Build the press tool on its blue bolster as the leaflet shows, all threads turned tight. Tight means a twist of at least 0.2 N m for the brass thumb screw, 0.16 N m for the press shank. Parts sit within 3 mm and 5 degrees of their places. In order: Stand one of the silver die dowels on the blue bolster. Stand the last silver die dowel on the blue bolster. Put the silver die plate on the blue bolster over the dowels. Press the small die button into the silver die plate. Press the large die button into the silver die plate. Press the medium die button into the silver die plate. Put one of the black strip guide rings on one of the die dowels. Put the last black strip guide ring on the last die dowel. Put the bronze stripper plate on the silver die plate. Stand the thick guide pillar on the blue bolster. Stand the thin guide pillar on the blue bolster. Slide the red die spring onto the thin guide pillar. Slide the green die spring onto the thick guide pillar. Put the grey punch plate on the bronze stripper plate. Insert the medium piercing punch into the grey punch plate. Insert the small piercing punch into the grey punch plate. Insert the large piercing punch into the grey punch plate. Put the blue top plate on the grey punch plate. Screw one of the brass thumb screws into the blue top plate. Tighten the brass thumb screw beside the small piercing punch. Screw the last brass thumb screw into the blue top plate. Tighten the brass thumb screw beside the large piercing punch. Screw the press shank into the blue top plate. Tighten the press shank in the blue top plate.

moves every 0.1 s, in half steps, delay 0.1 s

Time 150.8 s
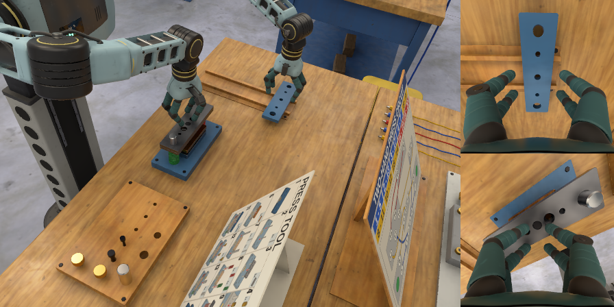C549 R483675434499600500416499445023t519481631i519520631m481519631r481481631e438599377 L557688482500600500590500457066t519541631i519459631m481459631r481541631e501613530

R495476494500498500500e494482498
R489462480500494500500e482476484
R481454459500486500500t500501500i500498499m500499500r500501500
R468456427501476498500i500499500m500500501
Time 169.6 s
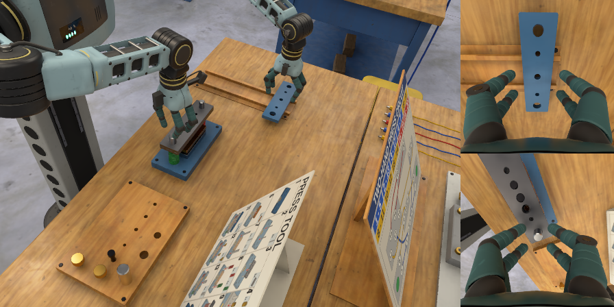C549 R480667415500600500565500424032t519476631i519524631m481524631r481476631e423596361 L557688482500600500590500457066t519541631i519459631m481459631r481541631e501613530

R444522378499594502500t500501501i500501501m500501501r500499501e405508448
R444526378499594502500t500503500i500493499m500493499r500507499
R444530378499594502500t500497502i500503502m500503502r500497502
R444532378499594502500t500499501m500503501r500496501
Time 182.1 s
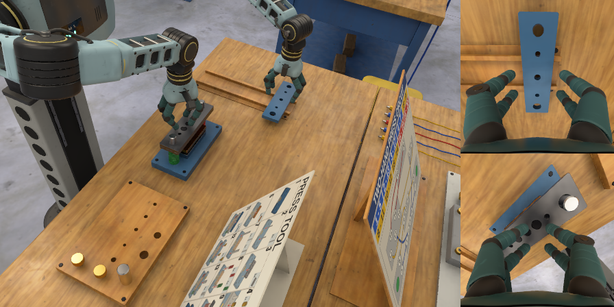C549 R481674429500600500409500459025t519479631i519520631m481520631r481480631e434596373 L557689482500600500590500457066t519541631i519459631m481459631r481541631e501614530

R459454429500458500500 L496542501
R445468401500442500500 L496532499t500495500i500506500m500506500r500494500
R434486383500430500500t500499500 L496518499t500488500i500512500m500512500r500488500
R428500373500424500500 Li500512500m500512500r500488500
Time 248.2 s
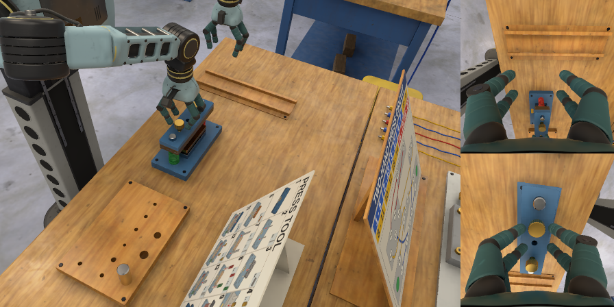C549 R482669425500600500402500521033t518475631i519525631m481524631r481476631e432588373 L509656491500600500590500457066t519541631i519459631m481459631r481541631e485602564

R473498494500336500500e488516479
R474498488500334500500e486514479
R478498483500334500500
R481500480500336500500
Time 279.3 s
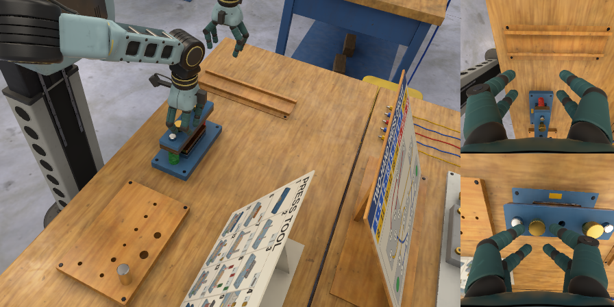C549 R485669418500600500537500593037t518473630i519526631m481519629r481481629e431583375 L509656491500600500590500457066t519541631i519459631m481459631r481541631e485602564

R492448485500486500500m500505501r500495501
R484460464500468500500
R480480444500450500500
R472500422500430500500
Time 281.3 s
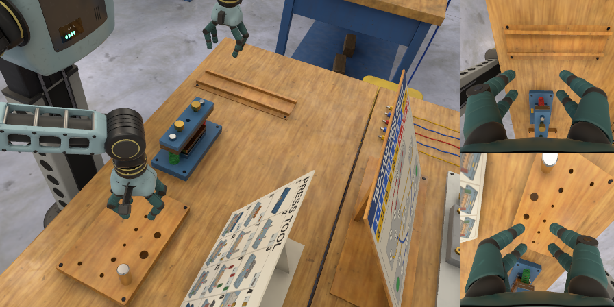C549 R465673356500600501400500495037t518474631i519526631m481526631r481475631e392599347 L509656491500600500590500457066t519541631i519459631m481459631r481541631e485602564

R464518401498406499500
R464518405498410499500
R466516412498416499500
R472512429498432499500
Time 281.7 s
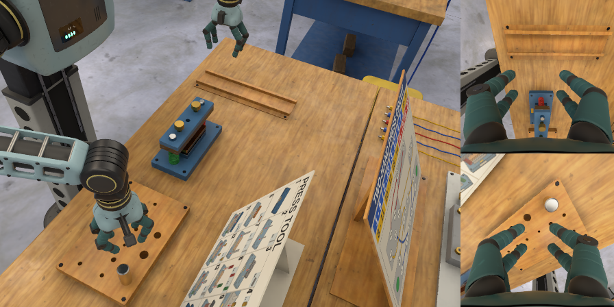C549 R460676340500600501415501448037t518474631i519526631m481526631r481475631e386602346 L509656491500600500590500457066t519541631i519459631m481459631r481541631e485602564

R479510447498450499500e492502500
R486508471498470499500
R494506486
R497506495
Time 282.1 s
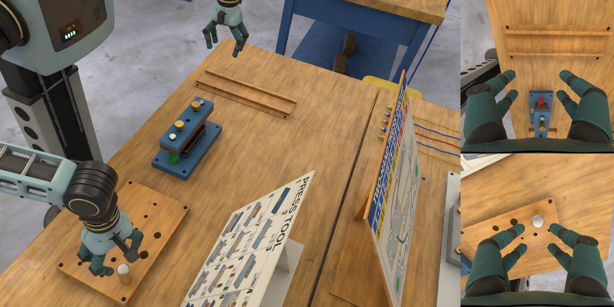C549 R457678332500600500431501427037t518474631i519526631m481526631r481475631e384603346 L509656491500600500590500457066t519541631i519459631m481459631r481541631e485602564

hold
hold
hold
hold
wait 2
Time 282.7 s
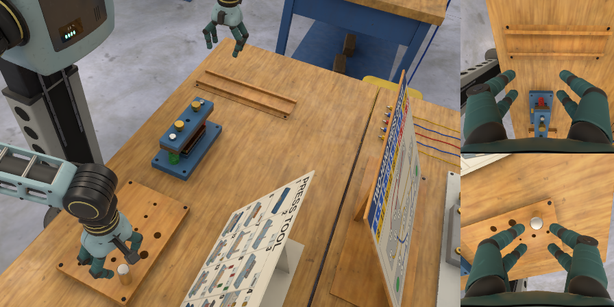C549 R457678332501600500432500426037t518474631i519526631m481526631r481475631e384603346 L509656491500600500590500457066t519541631i519459631m481459631r481541631e485602564

R499498504
hold
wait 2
R499512504
R497526503
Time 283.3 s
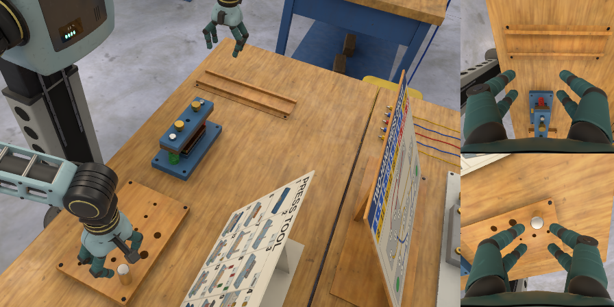C549 R457678332501600500432500426037t518474631i519526631m481526631r481475631e384603346 L509656491500600500590500457066t519541631i519459631m481459631r481541631e485602564

R497546503
R497556501e515522498
R497554501e515524498
R497542501t500507500i500493500m500495501r500505501e511520499
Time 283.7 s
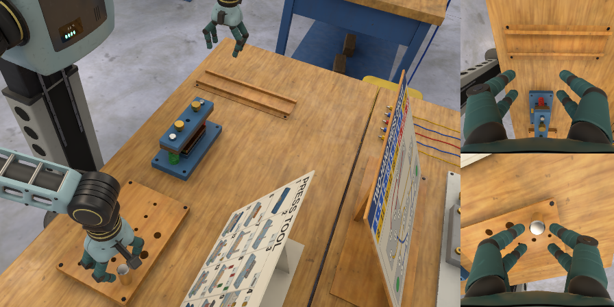C549 R457685332500600500432500426037t518474631i519526631m481526631r481475631e385605346 L509656491500600500590500457066t519541631i519459631m481459631r481541631e485602564

R497526501t500512500i500488500m500489501r500511501
R497512501500498500500t500503499i500497499m500498500r500502500
Rt500507497i500488496m500488496r500511496
R499500502500500500500t500512495i500481492m500482492r500518492
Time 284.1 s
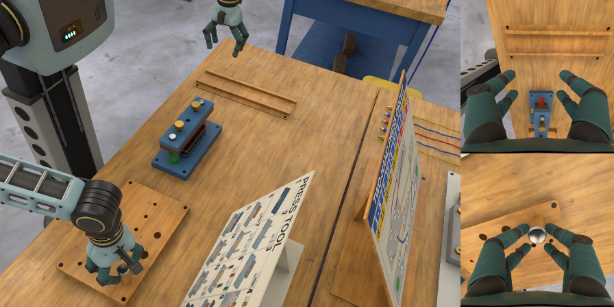C549 R457689332500600500433500426023t518480631i519520631m481520631r481481631e386607346 L509656491500600500590500457066t519541631i519459631m481459631r481541631e485602564

Rt500517494i500475489m500476489r500524489
R499498502m500483493r500517493
Ri500476490
R497496501m500490496
R497488501
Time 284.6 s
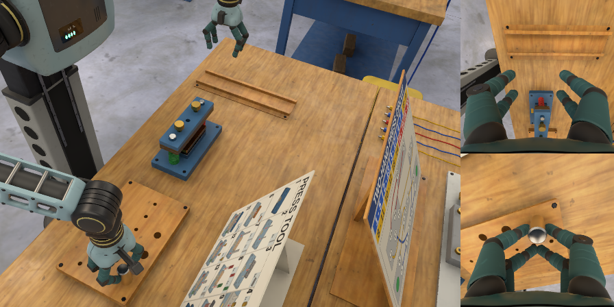C549 R457690332500600500433500426019t518483630i519518630m481506626r481494626e386608346 L509656491500600500590500457066t519541631i519459631m481459631r481541631e485602564

R499476504
R501456509500496500500
R502442520500492500500
R511438545500478500500
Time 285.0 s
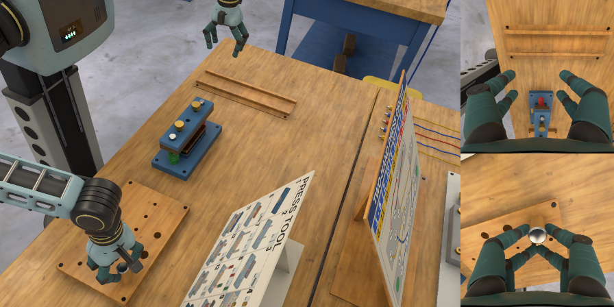C549 R457687332500600500433500426019t518483630i519518631m481506627r481494627e385607346 L509656491500600500590500457066t519541631i519459631m481459631r481541631e485602564

R519444575500464500500
R529452603500448500500
R534454621500438500500
R536456633500434500500
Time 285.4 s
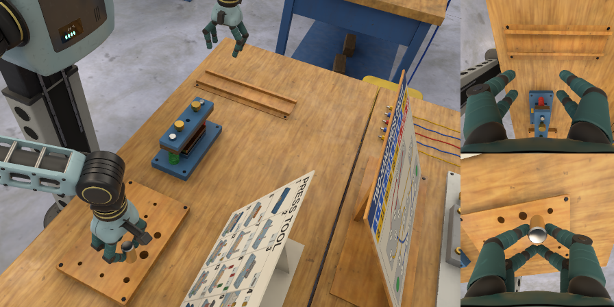C549 R460679341500600500445500416019t518483630i519518631m481506627r481494627e385605346 L509656491500600500590500457066t519541631i519459631m481459631r481541631e485602564

R535456636500432500500e550470509
R537456639500432500500
R535456638500430500500
R537456639500430500500
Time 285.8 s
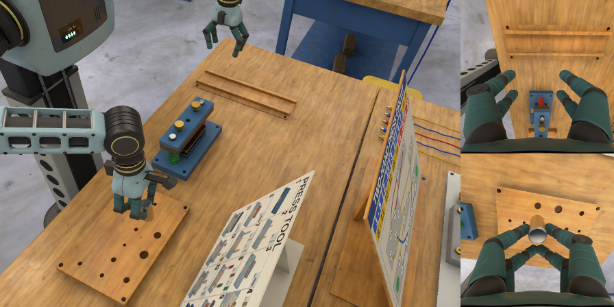C549 R465673359500600499473500404019t518483630i519518631m481506627r481494627e392601347 L509656491500600500590500457066t519541631i519459631m481459631r481541631e485602564

R537456639502430501500
R537456639502430501500
R535456638502430501500
R534456640502430501500e588470546
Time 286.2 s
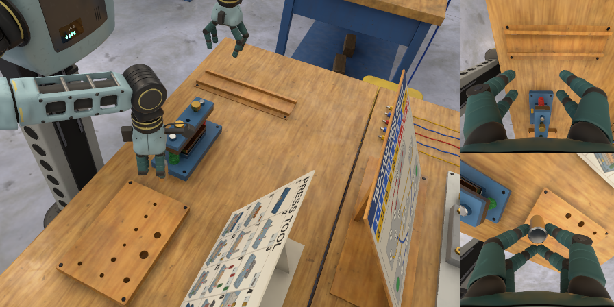C549 R471665383500600499515499401019t518483630i519518631m481506627r481494627e403597350 L509656491500600500590500457066t519541631i519459631m481459631r481541631e485602564

R537456639502430501500i500475489e590470553
R536460641503430499500e592474562
R537466639503432499500
R533488630503436499500
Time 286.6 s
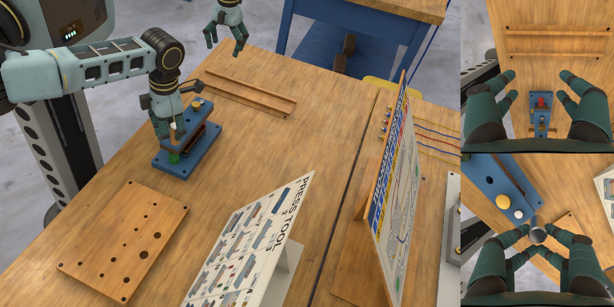C549 R477659404500600499550500413019t518483630i519518631m481506627r481494627e417592358 L509656491500600500590500457066t519541631i519459631m481459631r481541631e485602564

R529508616502442501500
R521520588503456499500
R515522561501468498500
R506520533
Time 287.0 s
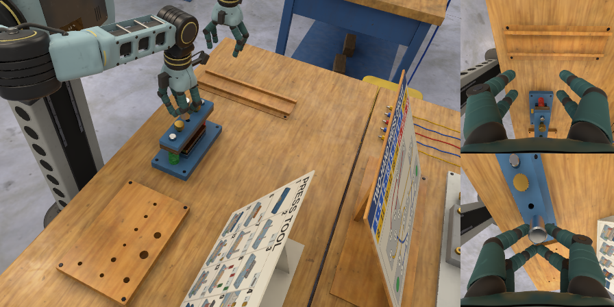C549 R482659422499600499575500433019t518483630i519518631m481506627r481494627e429592368 L509656491500600500590500457066t519541631i519459631m481459631r481541631e485602564

R502516515
R498512506
R497508501
hold
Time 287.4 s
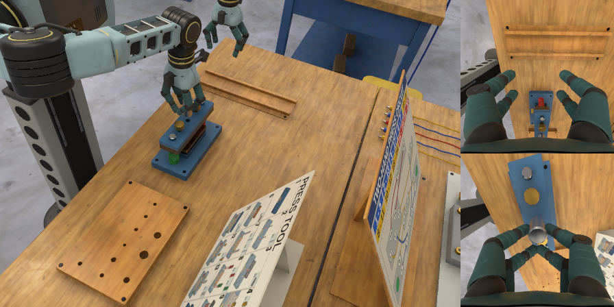C549 R483662427500600499579500439019t518483630i519518631m481506627r481494627e432594371 L509656491500600500590500457066t519541631i519459631m481459631r481541631e485602564

R498504499
hold
hold
hold
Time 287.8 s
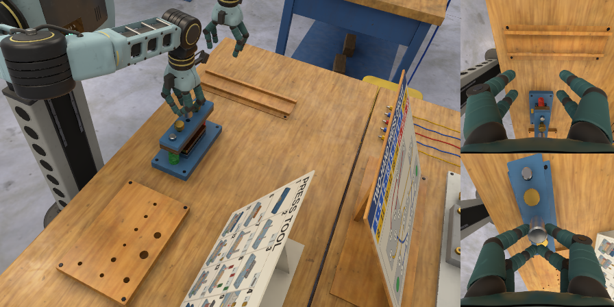C549 R483663427500600499579500439019t518483630i519518631m481506627r481494627e432594371 L509656491500600500590500457066t519541631i519459631m481459631r481541631e485602564

hold
hold
hold
R495498496
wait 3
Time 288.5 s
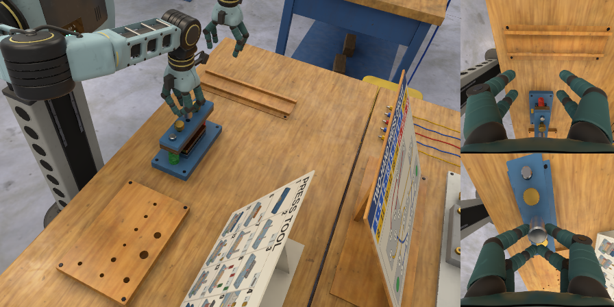C549 R483663427500600499579500439019t518483630i519518631m481506627r481494627e432594371 L509656491500600500590500457066t519541631i519459631m481459631r481541631e485602564

hold
R496504501
R496510501501500498500
R496512501
R498512499
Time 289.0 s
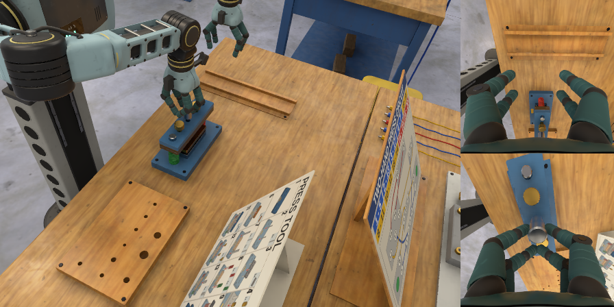C549 R483664427500600499579500439019t518483630i519518631m481506627r481494627e432595371 L509656491500600500590500457066t519541631i519459631m481459631r481541631e485602564

R498508499
R498506499500504500500
R492502504500528500500
R491500508500560500500e504492508
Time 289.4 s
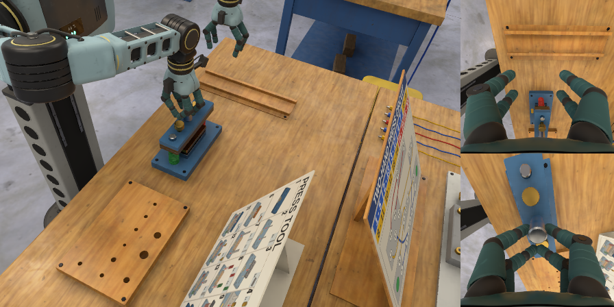C549 R483665426501600500579499439019t518483630i519518631m481506627r481494627e432595371 L509656491500600500590500457066t519541631i519459631m481459631r481541631e485602564

R488500513501600498500e503484509
R488500519503630499500e504478514
R491500522503650499500
R494500525502658501500
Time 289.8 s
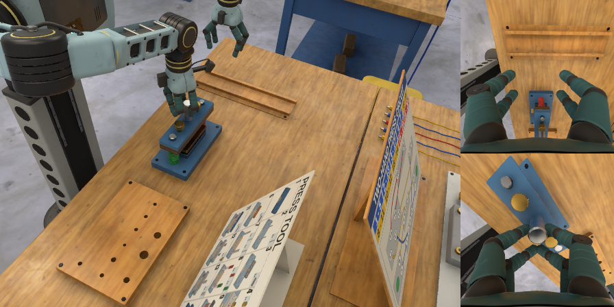C549 R481665428501600499538499408019t518483630i519518631m481506627r481494627e433593372 L509656491500600500590500457066t519541631i519459631m481459631r481541631e485602564

R501500525502662501500
R505500525502662501500
R510500522503664499500e514480529
R515500519501664498500e515478534
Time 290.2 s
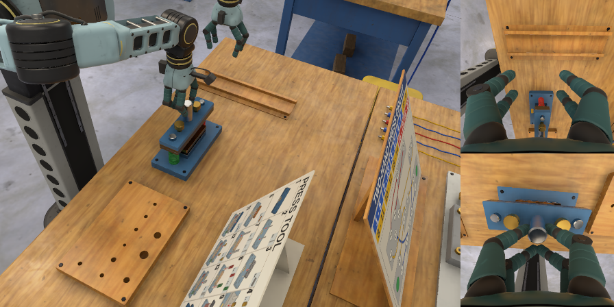C549 R482665432500600500455500411019t518483630i519518631m481506627r481494627e434590375 L509656491500600500590500457066t519541631i519459631m481459631r481541631e485602564

R519500514503664499500e513478533
R520500508502664501500
R522500503503664499500
R523500499500664500500
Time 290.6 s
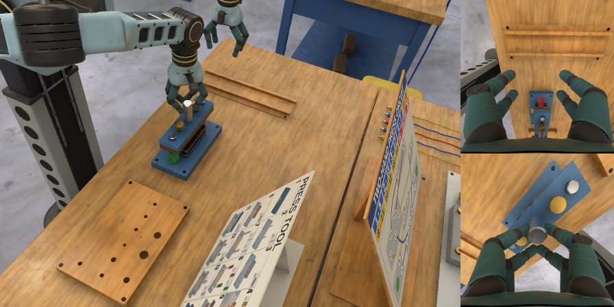C549 R485666435500600500403500477019t518483630i519518631m481506627r481494627e436587380 L509656491500600500590500457066t519541631i519459631m481459631r481541631e485602564

R521500492500664500500t500514495i500474488
R519500487501664498500
R516500482501662498500e500476521
R513500479501662498500e498472520
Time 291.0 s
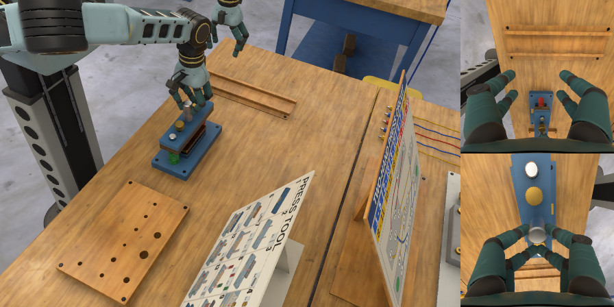C549 R489666434500600500420500560019t518483630i519517631m481506627r481494627e437584384 L509656491500600500590500457066t519541631i519459631m481459631r481541631e485602564

R508500475500664500500e496472520
R503500476500660500500e492470519
R499502477500644500500
R496502480501620498500t500511496i500481492m500493496r500508496
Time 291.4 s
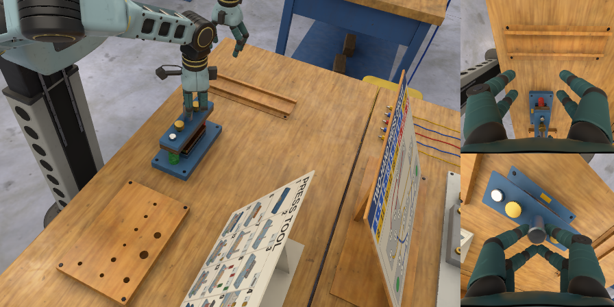C549 R490666430500600500494500600019t518483630i519517631m481506627r481494627e436579386 L509656491500600500590500457066t519541631i519459631m481459631r481541631e485602564

R494502486501580498500t500504499i500493498m500497499r500503499
R494502492500544500500t500499500i500501500m500501500r500499500
Rt500497500i500503500m500503500r500497500
R496502499500502500500t500495500i500505500m500505500r500495500
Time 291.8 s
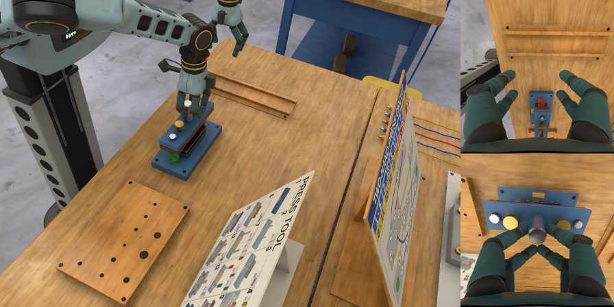C549 R490666428500600500536500593022t518481631i519519631m481507627r481493627e435576388 L509656491500600500590500457066t519541631i519459631m481459631r481541631e485602564

R499500504500474500500t500493500i500506500m500512502r500488502
R499498510500440500500t501496500i500504500m500513503r500487503
R499496516500400500500m500512503r500489503
R496496520500368500500r500492502
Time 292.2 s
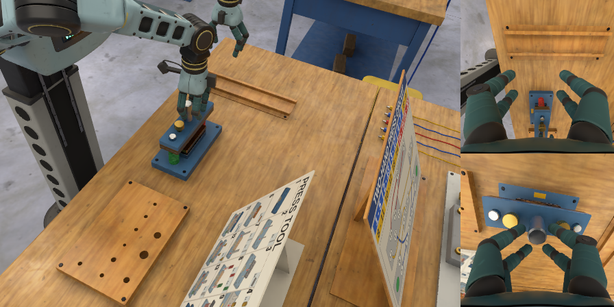C549 R490666429500600500521500598033t518475631i519524631m481518629r481482629e435577388 L509656491500600500590500457066t519541631i519459631m481459631r481541631e485602564

R493496523501350498500m500505501
R489496522501340498500r500497501
R483496520501338498500
R478498516500336500500
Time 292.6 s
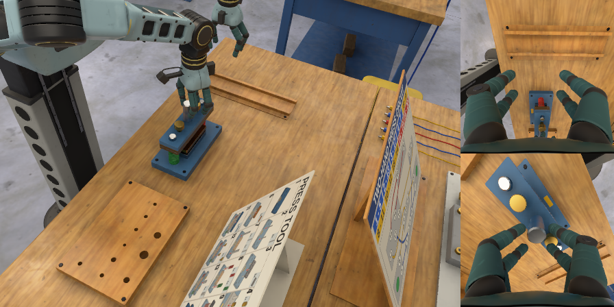C549 R490665432500600500455500590033t519475631i519525631m481524630r481476631e436581385 L509656491500600500590500457066t519541631i519459631m481459631r481541631e485602564

R476498511500336500500
R475498507500336500500e498520480
R472496502500336500500
R471496497500336500500
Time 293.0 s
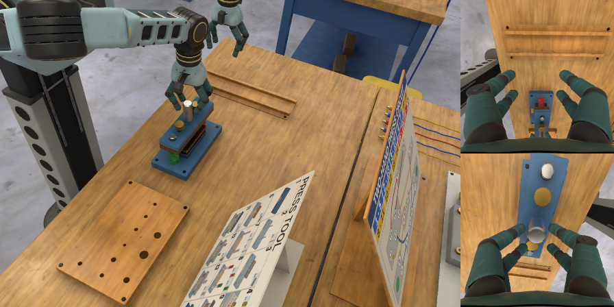C549 R486665435500600500401500512033t519475631i519525631m481524631r481476631e437585382 L509656491500600500590500457066t519541631i519459631m481459631r481541631e485602564

R473496492500336500500
R475496486500336500500
R479496481500336500500
R482498478500334500500e488520471
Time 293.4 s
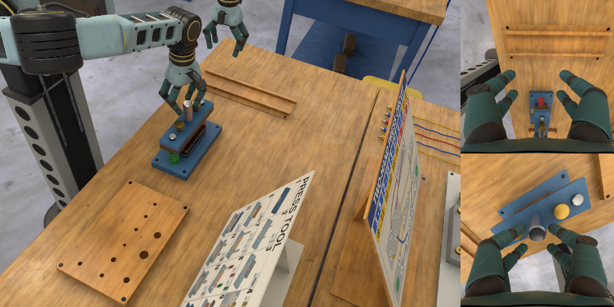C549 R483665433500600500427500432033t519475631i519525631m481524631r481476631e435588378 L509656491500600500590500457066t519541631i519459631m481459631r481541631e485602564

R489496476500334500500
R493498475500334500500
R499496475500336500500
R504498474500336500500
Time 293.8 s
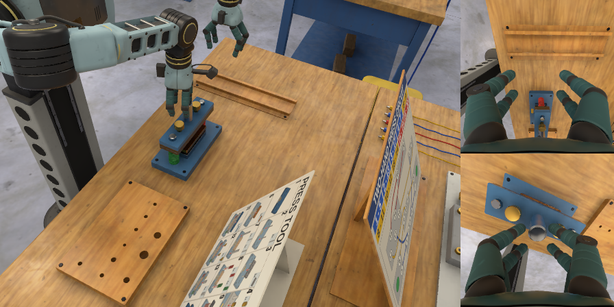C549 R481664430500600500496500400033t519475631i519525631m481524631r481476631e433591373 L509656491500600500590500457066t519541631i519459631m481459631r481541631e485602564

R510498476500336500500e495518488
R515498479500336500500
R517496484500336500500
R520496489500334500500
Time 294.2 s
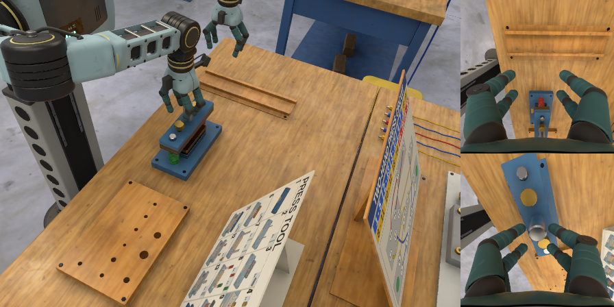C549 R483664426500600500581500441033t519475631i519525631m481524631r481476631e432595371 L509656491500600500590500457066t519541631i519459631m481459631r481541631e485602564

R523496494500334500500
R523498501500338500500
R520496504500354500500e513512512
R515498507501378498500
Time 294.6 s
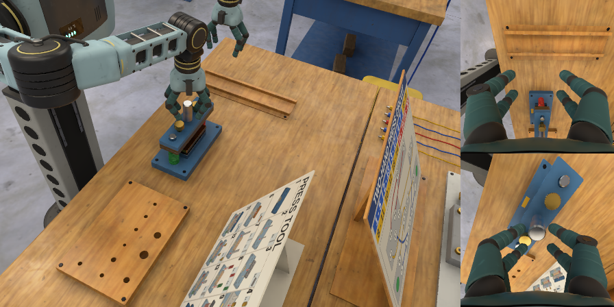C549 R487664426499600500597500524033t519475631i519525631m481524631r481476631e434598371 L509656491500600500590500457066t519541631i519459631m481459631r481541631e485602564

R509498505501418498500
hold
hold
hold
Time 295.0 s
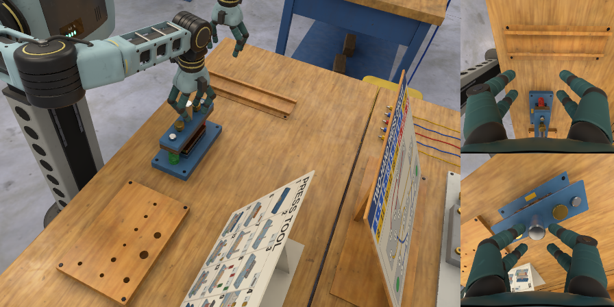C549 R489663427500600500577500563033t519475631i519525631m481524631r481476631e435599372 L509656491500600500590500457066t519541631i519459631m481459631r481541631e485602564

hold
hold
R496498499t500505501i500494500m500495501r500506500
R497498497500498500500t500502500i500498499m500499500r500502499
Rt500504499i500492498m500493498r500507498
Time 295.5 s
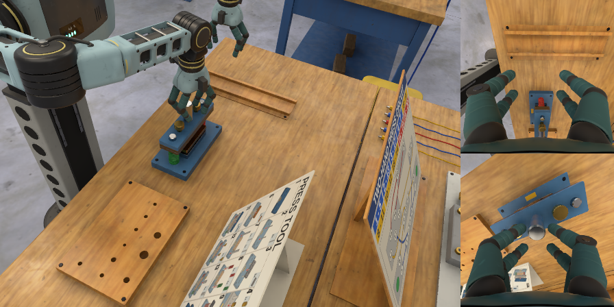C549 R489663427500600500577500564032t519476631i519524631m481524631r481476631e435599373 L509656491500600500590500457066t519541631i519459631m481459631r481541631e485602564

R496498499500500500500t500505500i500495500m500495500r500505500
Ri500497501m500496501r500503501
R496500499500506500500i500502501m500498501r500502501
R493500496500528500500t500498500m500496501r500504501
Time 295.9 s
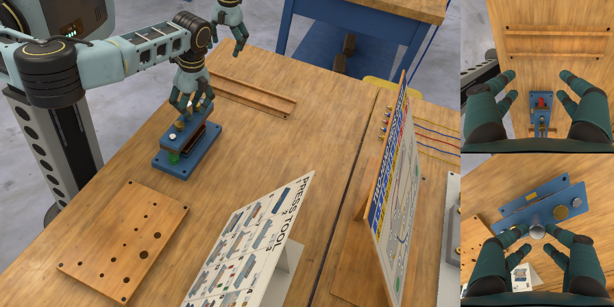C549 R489663427500600500577500564022t519481631i519520631m481518631r481482631e435599372 L509656491500600500590500457066t519541631i519459631m481459631r481541631e485602564

R489500495500558500500t500503499i500494498m500496499r500503499
R485500493500594500500t500506498i500489497m500493497r500507497
R479498494500622500500t500507498m500494497r500506497
R476498497500640500500e490482493
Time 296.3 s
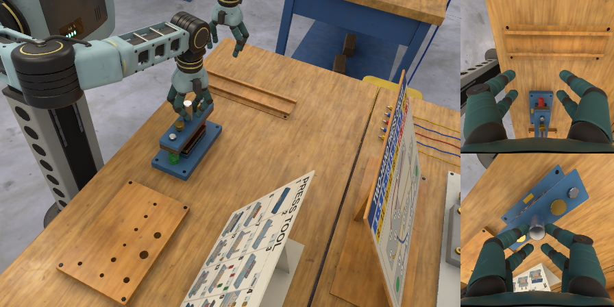C549 R487663426500600500593500537021t519482631i519518631m481513630r481487630e434599372 L509656491500600500590500457066t519541631i519459631m481459631r481541631e485602564

R473498500500650500500t500507498e491480495
R474498504500654500500e492478498
R474498509500654500500t500506498e494480500
R477500514500654500500e498480506
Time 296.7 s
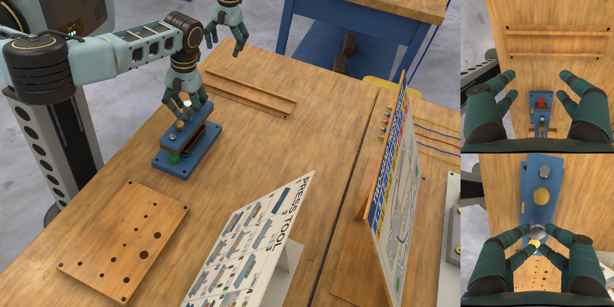C549 R484663426500600500592500461020t519482631i519519631m481510628r481490628e433596371 L509656491500600500590500457066t519541631i519459631m481459631r481541631e485602564

R480500517500654500500
R485500521500654500500
R489500522500654500500
R495498524500656500500
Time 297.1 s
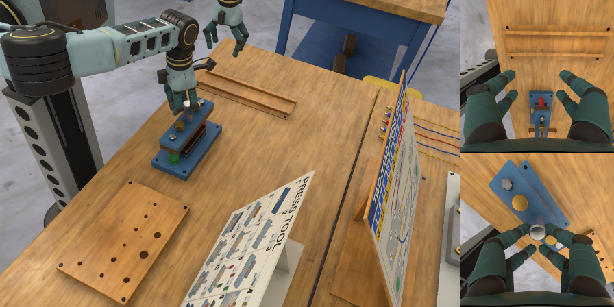C549 R482664429500600500534500406020t519482631i519519631m481510628r481490628e432593372 L509656491500600500590500457066t519541631i519459631m481459631r481541631e485602564

R499498523500656500500e511478524
R504498522501656498500e511476526
R509498519501654498500e512476529
R511500518501654498500e512478529
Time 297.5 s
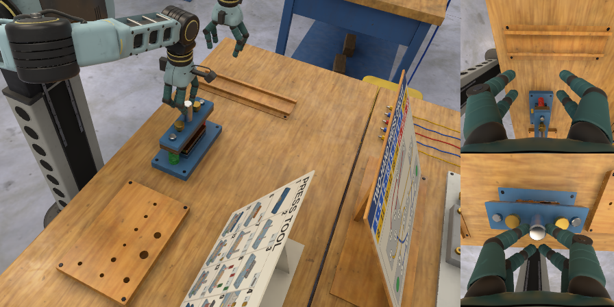C549 R482664432500600500453500411020t519482631i519519631m481510628r481490628e434590375 L509656491500600500590500457066t519541631i519459631m481459631r481541631e485602564

R515498513501654498500e512480529
R518498510500654500500e510480528
R519498506500654500500e508480528
R521498500500654500500e506480527
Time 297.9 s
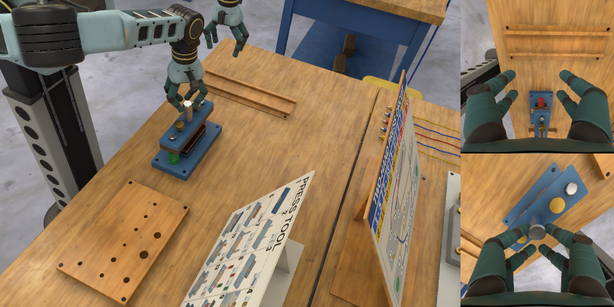C549 R485664434500600500404500474020t519482631i519518631m481510628r481490628e436586379 L509656491500600500590500457066t519541631i519459631m481459631r481541631e485601564

R520498496501654498500
R519498491501656498500
R517500486501656498500
R514500483500654500500
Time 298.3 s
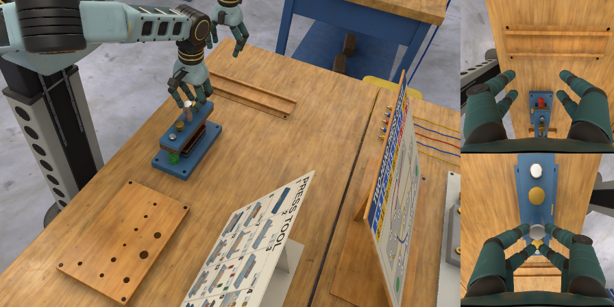C549 R488664434500600500415500553020t519482631i519518631m481510628r481490628e436583383 L509656491500600500590500457066t519541631i519459631m481459631r481541631e485602564

R510498480500654500500
R505498476500654500500
R501498475500652500500e490468518
R498498479500636500500
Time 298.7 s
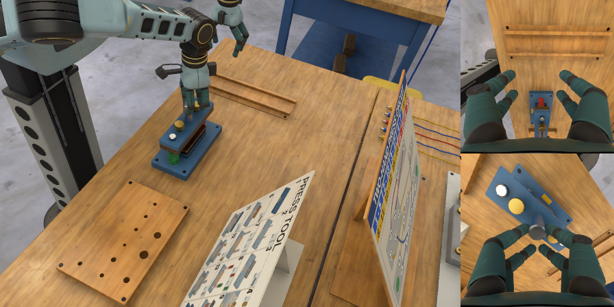C549 R490664431500600500481500598020t519482631i519518631m481510628r481490628e436580385 L509656491500600500590500457066t519541631i519459631m481459631r481541631e485602564

R495498482500614500500t500504499i500493498
R495498488500576500500t500502500i500498500
R496498492t500499500i500501500m500501500r500499500
Rt500497500i500503500m500503500r500497500
